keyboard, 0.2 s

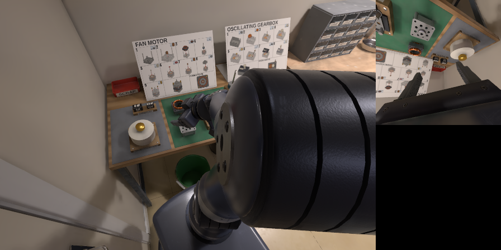R -25 482 422, -50 71 50, -54 20 -82, 84. Base. Camera 677, 0 80 60, 100 0 0

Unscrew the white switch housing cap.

> a27 f9 w3 k3 q4 l6 x4
